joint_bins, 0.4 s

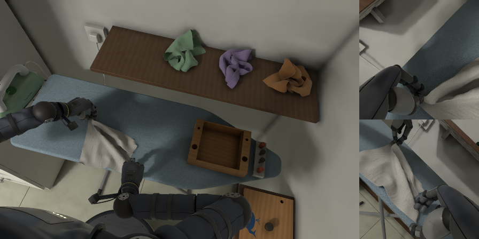R joints 42 39 -110 123 -22 -78 98, 338 -74 904, 21 5 -98, 95 23 21, 29, tips 15 25 124, 23 68 125, 6 69 125, -10 40 66, -21 39 60. L joints 24 41 -50 100 30 -46 30, 523 157 917, 5 -11 -99, -93 37 -9, 0, tips 13 -47 121, 23 -52 125, 7 -54 125, -10 -43 56, -22 -42 51. Torso joints 868. Base. Camera 120 -253 1833, 47 5 -88, 22 -97 7

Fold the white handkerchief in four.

125 124 131 121 132 128 130 77 128 128 128 128 128 128 128 128 128 128 128 128 128 128 128 128 128 128 128 128 128 128 0 128 128 128 128 128 128 128 128 128 128 128 128 128 128 128 128 128 128 128
